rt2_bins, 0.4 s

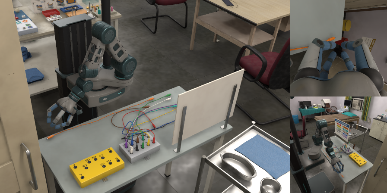R 200 -350 75, 2 -77 -64, -69 -47 55, 29, tips 0 -24 157, 24 0 158, 0 24 158, -24 0 157. Base. Camera 1520 -892 1289, -60 53 -60, 63 77 5

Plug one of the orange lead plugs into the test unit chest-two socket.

0 138 106 103 129 126 130 208 128 128 128 128 128 128 128 128 128 128 128 128 128 128 128
